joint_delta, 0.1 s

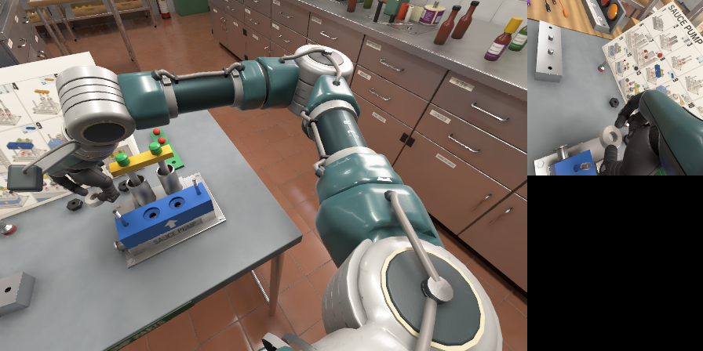R joints 93 47 -83 119 70 -69 47, 510 -41 991, 0 2 -100, 88 48 1, 15, tips 17 25 107, 18 66 109, 6 45 63, -10 43 56, -22 42 51. Torso joints 629. Base. Head -47 49. Camera 107 -60 1348, 45 -48 -75, -73 -69 0

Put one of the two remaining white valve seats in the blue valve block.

R525584533553569478456485t500503497i501492496m500500500r500501500l500500500 B500500500
